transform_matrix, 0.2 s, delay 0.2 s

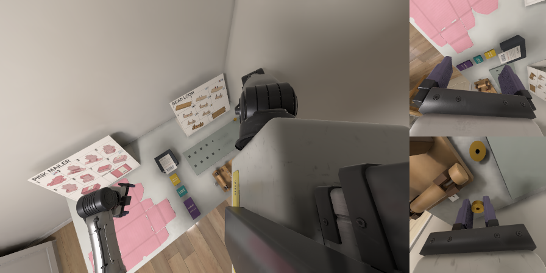R -203 -403 57, 0 0 -100, 28 -96 0, 24. L 497 4 328, 0 0 -100, 0 -100 0, 94. Base. Head -86 69. Camera 164 -56 975, 3 -36 -93, -100 -7 0
right matrix: 0.961 0.277 0.003 -0.203 0.277 -0.961 0.001 -0.403 0.003 0.000 -1.000 0.057; gripper: 0.024
left matrix: 1.000 0.000 0.000 0.497 0.000 -1.000 0.000 0.004 0.000 0.000 -1.000 0.328; gripper: 0.094
base: 0.000 0.000 0.000
head: -1.502 1.200

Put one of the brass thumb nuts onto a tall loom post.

right matrix: 0.625 0.781 0.003 -0.189 0.781 -0.625 -0.001 -0.310 0.001 0.003 -1.000 0.124; gripper: 0.000
